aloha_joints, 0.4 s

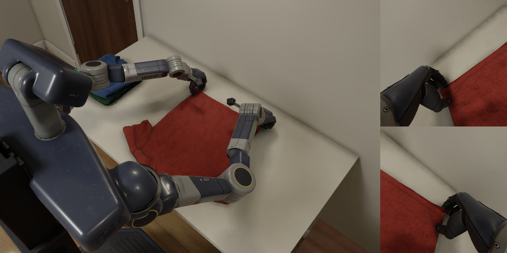R joints 20 69 -76 45 48 -49 29, 728 -165 820, 4 0 -100, 100 4 4, 35, tips 15 21 124, 21 72 125, 4 71 125, -12 69 122, -28 73 109. L joints 19 71 -82 46 49 -49 36, 724 158 820, 3 1 -100, -100 0 -3, 36, tips 15 -21 124, 21 -72 125, 4 -72 125, -12 -71 122, -28 -71 110. Torso joints 535. Base. Camera -117 -566 1897, 47 43 -77, 68 -74 0
[0.337, 1.247, -1.433, 0.802, 0.852, -0.855, 0.633, 0.37, 0.015, -0.021, 0.124, 0.021, -0.072, 0.125, 0.004, -0.072, 0.125, -0.012, -0.071, 0.122, -0.028, -0.071, 0.110, 0.340, 1.208, -1.320, 0.777, 0.834, -0.853, 0.500, 0.37, 0.015, 0.021, 0.124, 0.021, 0.072, 0.125, 0.004, 0.071, 0.125, -0.012, 0.069, 0.122, -0.028, 0.073, 0.109, 0.535, 0.000, 0.000, 0.000]

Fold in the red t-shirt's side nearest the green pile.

[0.321, 1.249, -1.426, 0.771, 0.862, -0.844, 0.617, 0.35, 0.015, -0.022, 0.124, 0.021, -0.071, 0.126, 0.004, -0.071, 0.125, -0.013, -0.070, 0.122, -0.028, -0.073, 0.110, 0.326, 1.212, -1.313, 0.747, 0.843, -0.844, 0.485, 0.36, 0.015, 0.022, 0.124, 0.021, 0.071, 0.125, 0.004, 0.071, 0.125, -0.013, 0.071, 0.122, -0.028, 0.074, 0.109, 0.535, 0.000, 0.000, 0.000]
